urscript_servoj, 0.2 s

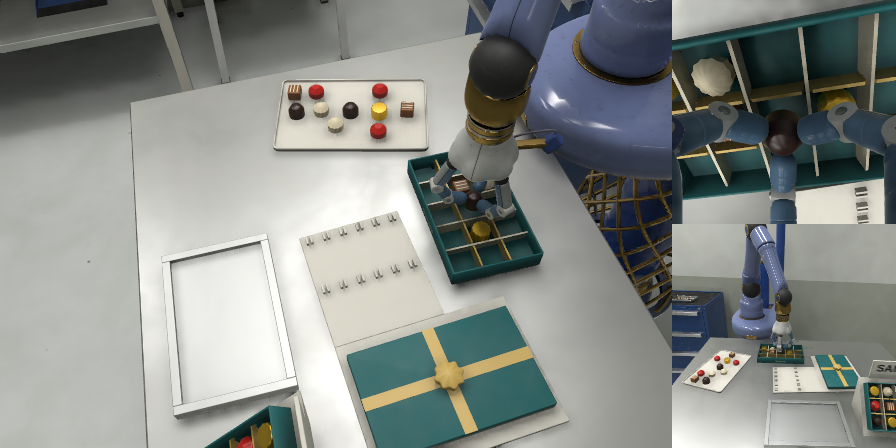R joints -24 25 16 124 -13 32 -8, 358 223 939, 0 -1 -100, 55 83 0, 21, tips 0 -20 133, 16 9 133, -16 8 133. Torso joints 595. Camera 581 743 1657, -2 -58 -82, -99 12 -6
servoj([-0.4102, 0.4367, 0.2733, 2.1684, -0.2293, 0.5622, -0.1334])
rq_move(217)
set_thumb([0.000, -0.020, 0.133])
set_index([0.016, 0.009, 0.133])
set_middle([-0.016, 0.008, 0.133])
set_torso([0.595])

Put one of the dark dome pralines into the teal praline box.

servoj([-0.4128, 0.4560, 0.2656, 2.1688, -0.2376, 0.5431, -0.1306])
rq_move(244)
set_thumb([0.000, -0.016, 0.130])
set_index([0.010, 0.006, 0.129])
set_middle([-0.010, 0.004, 0.129])
